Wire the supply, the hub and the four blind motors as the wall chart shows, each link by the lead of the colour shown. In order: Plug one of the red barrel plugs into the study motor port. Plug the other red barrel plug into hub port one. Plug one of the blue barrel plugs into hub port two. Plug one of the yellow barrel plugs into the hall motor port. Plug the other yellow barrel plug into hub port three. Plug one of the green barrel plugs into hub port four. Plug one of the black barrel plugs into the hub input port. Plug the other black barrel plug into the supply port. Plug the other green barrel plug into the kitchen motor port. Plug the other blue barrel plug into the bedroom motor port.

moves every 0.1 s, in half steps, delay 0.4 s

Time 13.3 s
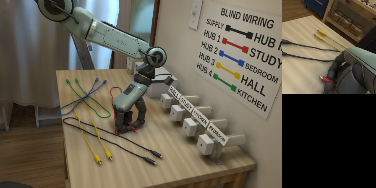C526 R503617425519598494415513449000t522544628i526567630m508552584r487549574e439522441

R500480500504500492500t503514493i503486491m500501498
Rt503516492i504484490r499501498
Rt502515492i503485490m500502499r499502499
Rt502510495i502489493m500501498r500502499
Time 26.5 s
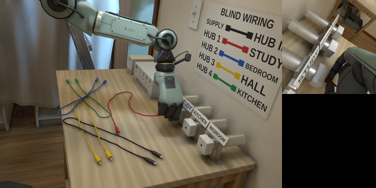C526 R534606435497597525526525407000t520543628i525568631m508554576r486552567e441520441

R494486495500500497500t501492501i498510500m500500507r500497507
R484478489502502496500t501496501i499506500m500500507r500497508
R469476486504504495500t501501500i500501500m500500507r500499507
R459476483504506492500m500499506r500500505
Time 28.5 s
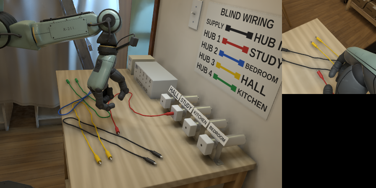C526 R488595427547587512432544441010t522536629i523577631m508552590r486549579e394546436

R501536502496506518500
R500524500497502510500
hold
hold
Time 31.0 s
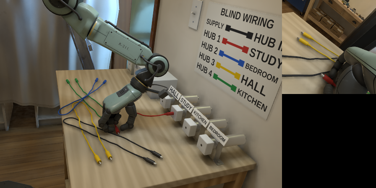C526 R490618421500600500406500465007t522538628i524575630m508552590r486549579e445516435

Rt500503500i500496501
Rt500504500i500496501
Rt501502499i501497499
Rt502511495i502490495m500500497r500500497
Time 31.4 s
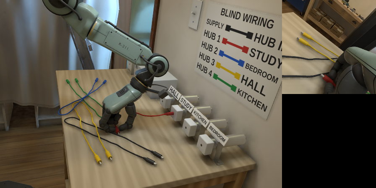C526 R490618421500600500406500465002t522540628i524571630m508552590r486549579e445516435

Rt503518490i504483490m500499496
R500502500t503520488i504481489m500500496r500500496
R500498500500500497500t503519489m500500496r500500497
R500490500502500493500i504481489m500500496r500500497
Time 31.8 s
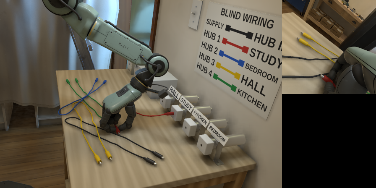C526 R490618421500600500406500465000t522543629i524569630m508552590r486549579e445516435

R500480500504500492500m500500496r500501497
R497474500504500492500m500500496r500501497
R497474500503500490500
R497476500503500490500i504481488m500500496r500501497
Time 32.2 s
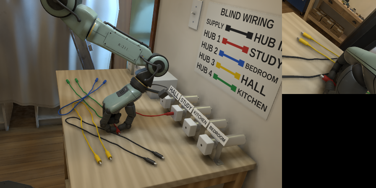C526 R490617421500600500406500465000t522545627i525568630m508552585r486549575e443518435

R498482501502500493500
Rm500501498r500501497
R500498500
hold
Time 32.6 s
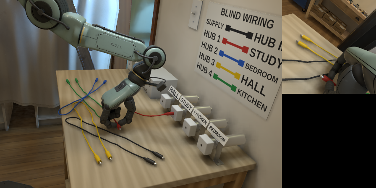C526 R491612421507600503407507465000t522545627i525568630m508552580r486550571e432528434

hold
hold
R500502500e503488500
Re506476501
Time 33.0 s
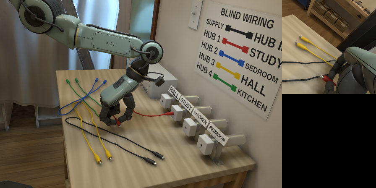C526 R491610421510599504407510465000t522545627i525568630m508553576r486551568e429530434

R500500500e507470500
R498498501e506474501
Re503484500
R500500500
hold
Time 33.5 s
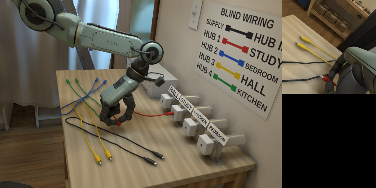C526 R491610421510599504407510465000t522545627i525568630m508553577r486551568e429527434

hold
hold
R497488510502498496500
R496478521503494490500
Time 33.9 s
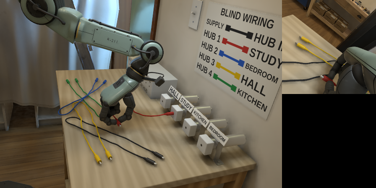C526 R491610421510599504407510465000t522545627i525568630m508553577r486551568e431524434

R495470536503488488500
R493466550503482485500
R493468570504470482500
R493478593504452482500
R492486612504438479500
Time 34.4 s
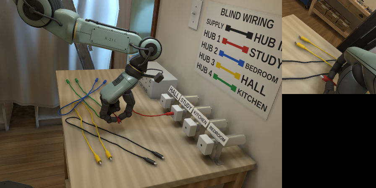C526 R491607423513599505408514463000t522545627i525568630m508553577r486551568e426527435

R492492622505432481500
R490494623508432481500
R492496622511432482500
R493496623512430483500
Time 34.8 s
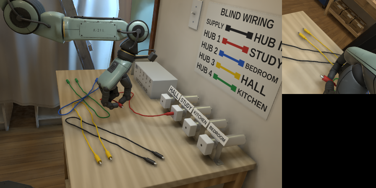C526 R490601438523596512422526443000t522545627i525568630m508553577r486551568e413534441

R495494622515430486500
R496496621517434489500
R498498620518440491500
R496502611515454493500
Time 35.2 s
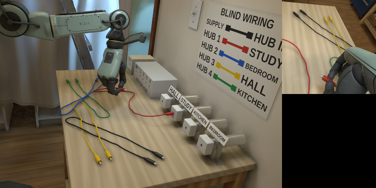C526 R488599466526592530465538415000t522545627i525568630m508553577r486551568e400538446

R497508598509472496500
R498510577506486498500
R499510551
R499506528
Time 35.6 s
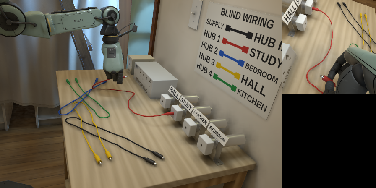C526 R486598494513586550512549414000t522545627i525568630m508553577r486551568e396539449

hold
hold
hold
hold
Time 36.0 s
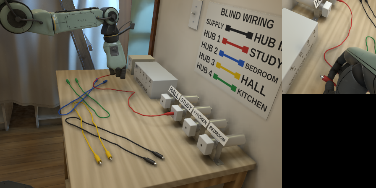C526 R485600511507583555525552418000t522545627i525568630m508553577r486551568e399537455

R512508506498494507500
R526516511497490515500
R537518512495490519500
R538518511493490518500
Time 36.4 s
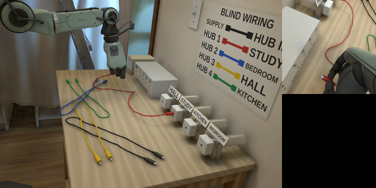C526 R485600512507583555525552418000t522545627i525568630m508553577r486551568e399537455

R537518512495490516500
R530512510495492514500
R523504507498496507500
R514500505498498501500
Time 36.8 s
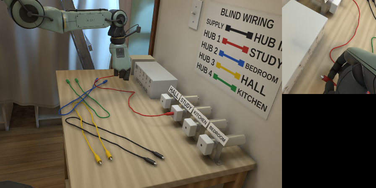C526 R489603514496584553525553419000t522545627i525568630m508553577r486551568e409532460

hold
R501498502
hold
hold
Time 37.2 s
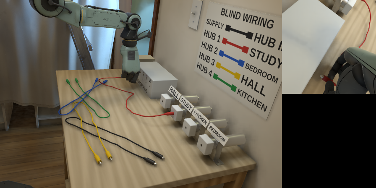C526 R496606516485585551524553419000t522545627i525568630m508553577r486551568e422523467

R504500502
R510500503
R515498503
R518498504500500503500
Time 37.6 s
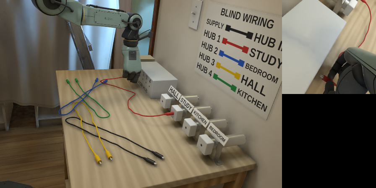C526 R497606517485585550525552418000t522545627i525568630m508553577r486551568e423523467

R516498505
R512498506
R513498508
R516494511
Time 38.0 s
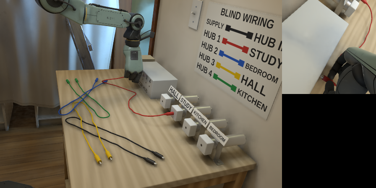C526 R499606517484585550524552418000t522545627i525568630m508553577r486551568e425521468

R520494513
R525494516500500497500
R525494513
R517498509
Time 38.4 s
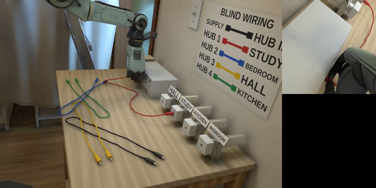C526 R501606518483585550524552418000t521545627i525568630m508553577r486551568e429516471

R510496507
R505498504
R502498503
R502498503
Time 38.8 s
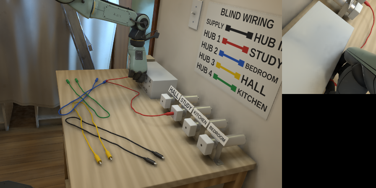C526 R503606519483585550523552418000t520546627i524568630m508553577r486551568e432513473

hold
hold
Rt503513493i503486492m500501499r500501500
R502498503t501504498i501495498m500500499r500501500
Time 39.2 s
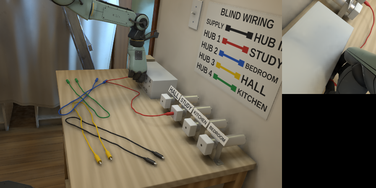C526 R503606519484585550524552418000t520546627i525568630m508553577r486551568e431514472

R501500502500500500500t500499500i499500500m500499500r500499500
Ri498500500m500499501r500499500
Rt500499500i499500500
R500500500i500501500
R500496497t500497500i500503499
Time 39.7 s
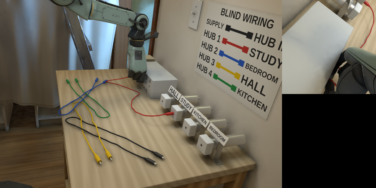C526 R503606519484585550524552418000t521545627i526569631m508554576r486552568e431515472

R499492496t501493500i499507499m500500504r500499504
R490484490500502497500t501493501m500500507r500499506
R478478484501502494500t501496501i499503500m500499508r500499506
R463478481501500494500m500500507r500499507
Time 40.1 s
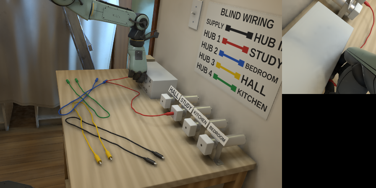C526 R503606519484585550524552418000t520543628i524571631m508553577r486551568e431515472

R451478482500496493500t501500500m500500505r500499506
R444482482497488492500m500500503
R429488483491470492500m500500502
R418494485484450492500
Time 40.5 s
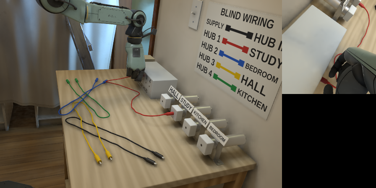C526 R500602516487586550524552418009t522536628i523577630m508552585r486549574e425521468

R411498485480438493500
R410502488477434490500
R416508489478436487500
R427518490479444486500
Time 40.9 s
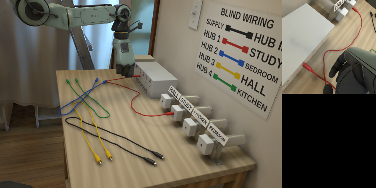C526 R486599512485589544541546421009t522536628i523577630m508552589r486548579e410532461

R448532494482462483500
R470542497485478481500
R487540500489490486500
R496528501494498492500
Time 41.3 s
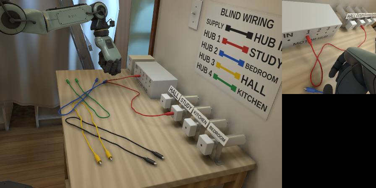C526 R468599508479596519577528443009t522536628i523577630m508552589r486548579e392539454

R500512500499500496500
hold
R499500498
hold
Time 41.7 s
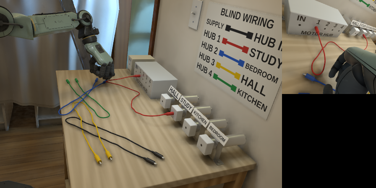C526 R462608507488599506587513453009t522536628i523577630m508552589r486548579e384541450

R502500503
R508498514
R514496525500498500500
R517500532499494498500
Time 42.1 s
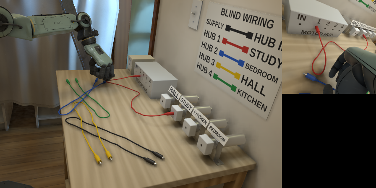C526 R462609507489599506588512453009t522536628i523577630m508552589r486548579e383541449

R517508532496494495500
R511524522496496491500
R503536508496498488500
R502530499496500488500
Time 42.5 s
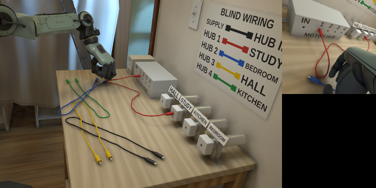C526 R464608511490599506588512454009t522536628i523577630m508552589r486548579e385541452

R506520495496500491500
R517510492498500494500
R523504490
R520502490
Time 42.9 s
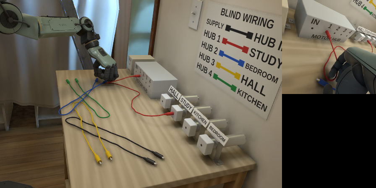C526 R467614514496600502590504456009t522536628i523577630m508552589r486548579e387540456

R512502493
R502504499
R494506502
R494504502
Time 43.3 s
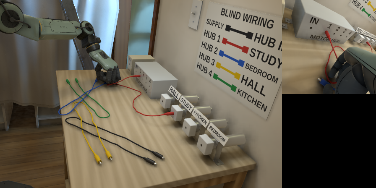C526 R471616513500600500590501456009t522536628i523577630m508552589r486548579e388539457

hold
Ri500500501
hold
Rt500501501i500499501
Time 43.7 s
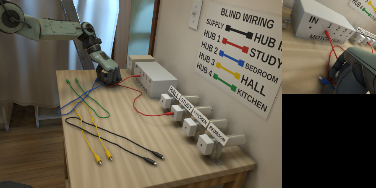C526 R471617512500600500590500456009t522536628i523577630m508552589r486548579e389539457

Rt500504500i501495500
Rt500504500
Ri501495500
Ri500496500
Rt500501500i500496500
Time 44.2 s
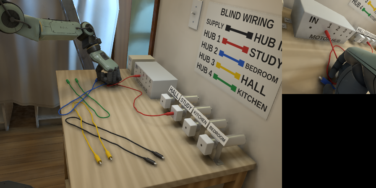C526 R471617512500600500590500456008t522537629i524577631m508552589r486548579e389539457

Rt500496500i500496500
Ri501496501
Ri501496501
Ri501495500
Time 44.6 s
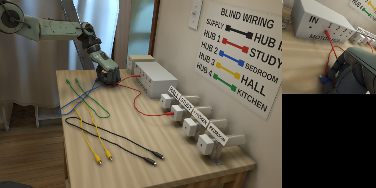C526 R471617512500600500590500456002t522540629i524571630m508552589r486548579e389539457

Ri500495500
Ri500495499
Ri500496499
Rt500505498i500497498
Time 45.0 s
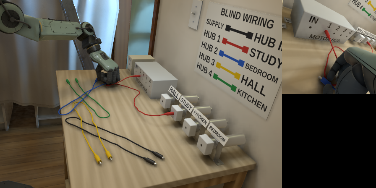C526 R471617512500600500590500456003t522537629i525566631m508552589r486548579e389539457

R500500500m500500498r500500499
R500496500501500502500m500500497r500500498
R500490500501500504500t501505499i501495498r500500497
R502478499503500508500t500505498m500500498
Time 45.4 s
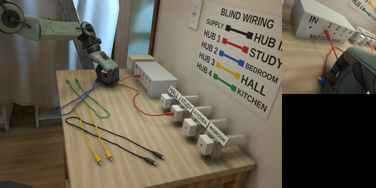C526 R471617512500600500590500456002t522536629i525562630m508552589r486548579e389539457

R503470500506500511500t500506498i501493497m500500498r500501498
R502472499506500511500t501508497
R500478500503500508500i502492495m500500498r500500499
R500490500501500504500
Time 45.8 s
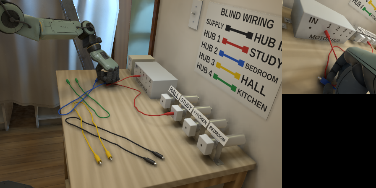C526 R471615512497600501590503456000t522538629i525563631m508552586r486549577e389539457

Rt501509496i502491494r500500499
R500500500
Rt501510496i501490494m500500499r500501498
R502498496500502500500
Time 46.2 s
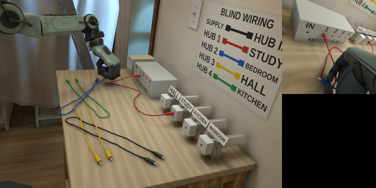C526 R470610512491599505589510456000t522538629i526563631m509552584r486549575e389539456

R509498486498508497500t501512495i501489493m500500498
R517496472498516494500
R526496458496526491500t501512494i501488492r500500499
R532496446492530489500t502514494i502487491
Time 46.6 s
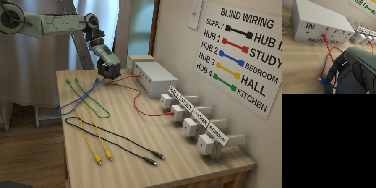C526 R471610512490599505589511456000t522539629i526563631m509552583r486550573e389539456

R530506447493526490500
R525518453496518495500t502515493i502486490m500501499r500500499
R516528468
R509532478499502498500t502516492i503485490m500500499
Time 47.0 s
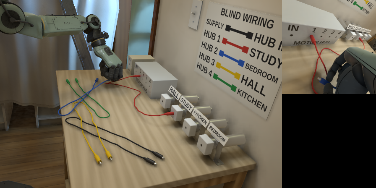C526 R475609505496600503582505443000t522539629i527563632m509552582r486550572e390539456

R503526490
R500514497t502518492i503484489m500500499r500500499
R500506500
Rt502518491i503482488m500500499r500501499
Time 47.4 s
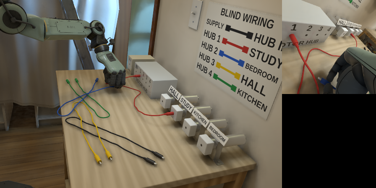C526 R480614496499600501575501434000t522539629i525563631m509553581r486550571e392539455

hold
Rt503519490i504481486m500500499r500501499
Rt502514493i502486491
Rt501504498i501496497
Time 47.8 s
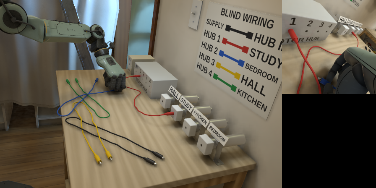C526 R480617495500600500575500434000t522539629i526563632m509553580r486550570e393539455

Rt500499500i500501500m500500501r500499501
R500500500
Rt500498500
Ri500501500
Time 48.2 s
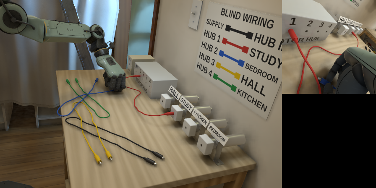C526 R480617495500600500575500434000t522539629i526563632m509553579r486551569e393539455

Rt500496500i499504500
Rt500494500i499510500m500499503r500499503
Rt500494500i498512499m500499506r500499506
Rt500498500m499500507r500499506
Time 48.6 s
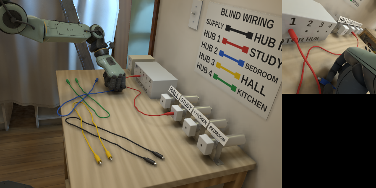C526 R480617495500600500575500434002t522538629i525564632m509553580r486550570e393539455

Rt500501500m499500506r500499505
R500502503t501503500
R498504504500498500500t500503500m500500502r500500502
R496506505t500503500i500499500
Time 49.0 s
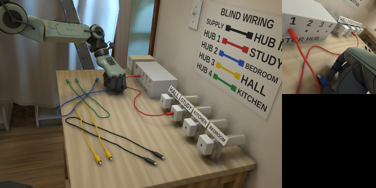C526 R480617495500600500575500434013t522531629i524575631m509552584r486549575e393539455

R496508505
Ri500499500
R497506502
hold
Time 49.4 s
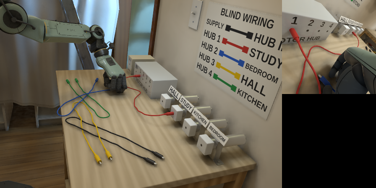C526 R480617496500600500576500435011t522534629i523577631m508552589r486548579e393539455

hold
R498506501498508501500
R498506504498516501500
R498504504501518502500
